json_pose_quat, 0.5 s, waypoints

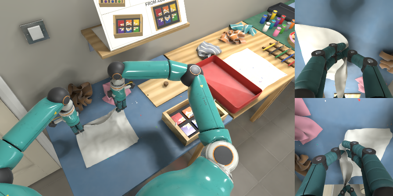R 555 -86 97, 2 5 -100, -100 1 -2, 0, tips 0 -5 147, 12 4 147, -12 7 147. L 557 119 84, 1 -5 -100, 100 -1 1, 0, tips 0 4 144, 12 -4 146, -12 -4 146. Base. Camera 33 137 862, 50 -38 -78, -56 -82 3
{"right": {"position": [0.555, -0.086, 0.097], "rotation": [0.022, -0.705, 0.709, 0.010], "gripper": 0.000, "thumb": [0.000, -0.005, 0.147], "index": [0.012, 0.004, 0.147], "middle": [-0.012, 0.007, 0.147]}, "left": {"position": [0.557, 0.119, 0.084], "rotation": [0.023, 0.711, 0.702, -0.015], "gripper": 0.000, "thumb": [0.000, 0.004, 0.144], "index": [0.012, -0.004, 0.146], "middle": [-0.012, -0.004, 0.146]}, "base": [0.000, 0.000, 0.000]}

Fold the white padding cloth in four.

{"right": {"position": [0.508, -0.083, 0.101], "rotation": [0.061, -0.694, 0.717, -0.022], "thumb": [0.000, 0.022, 0.130], "index": [0.012, -0.016, 0.136], "middle": [-0.012, -0.015, 0.136]}, "left": {"position": [0.525, 0.124, 0.083], "rotation": [0.060, 0.721, 0.690, 0.024], "thumb": [0.000, -0.017, 0.131], "index": [0.012, 0.014, 0.137], "middle": [-0.012, 0.013, 0.138]}, "base": [0.000, 0.001, 0.001]}
